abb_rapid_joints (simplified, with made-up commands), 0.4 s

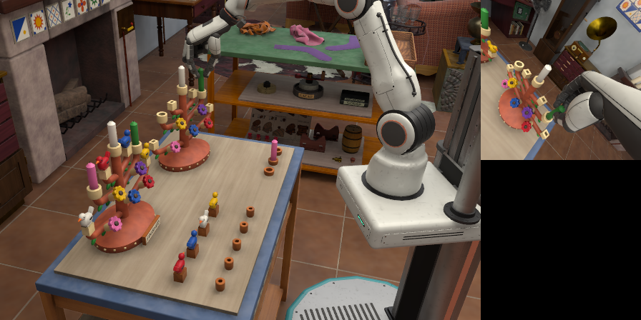R joints 55 28 77 20 59 -81, 554 -503 293, 4 -4 -100, 99 -13 4, 8, tips 22 53 175, 33 82 178, 9 82 177, -14 61 80, -31 59 72. Torso joints 531. Base. Camera 668 1028 879, -14 -84 -52, -99 15 3
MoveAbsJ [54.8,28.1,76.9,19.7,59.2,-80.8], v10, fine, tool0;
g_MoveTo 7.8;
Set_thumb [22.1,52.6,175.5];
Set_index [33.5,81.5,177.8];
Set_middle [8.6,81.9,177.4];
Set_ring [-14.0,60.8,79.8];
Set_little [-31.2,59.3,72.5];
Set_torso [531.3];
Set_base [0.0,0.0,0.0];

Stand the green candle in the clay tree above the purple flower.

MoveAbsJ [54.7,28.9,78.4,20.8,57.4,-81.5], v50, fine, tool0;
g_MoveTo 0.0;
Set_thumb [24.9,81.4,164.4];
Set_index [30.5,66.8,172.6];
Set_middle [7.9,67.1,170.7];
Set_ring [-14.4,60.4,79.3];
Set_little [-31.2,59.2,73.0];
Set_torso [530.2];
Set_base [0.0,0.2,0.0];
